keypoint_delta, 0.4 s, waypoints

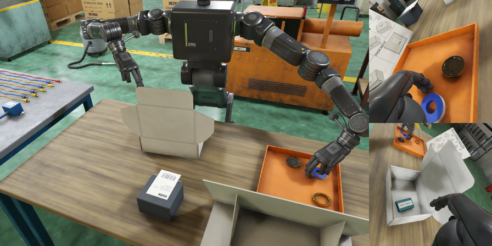R -234 532 1033, 0 100 0, 60 0 -80, 96, tips 15 -12 123, 24 106 124, 7 107 126, -10 40 66, -21 39 60. L 475 759 719, 0 100 0, 95 0 31, 71, tips 15 -4 124, 24 -90 125, 6 -90 125, -10 -40 66, -21 -40 60. Base. Camera 778, -2 59 81, 100 4 0

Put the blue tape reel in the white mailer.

R500500501t500500500i500500500m500500500r500500500l500500500 L500502500496500498505500501t500497500i500502500m500503500r500500500l500500499 B500500500
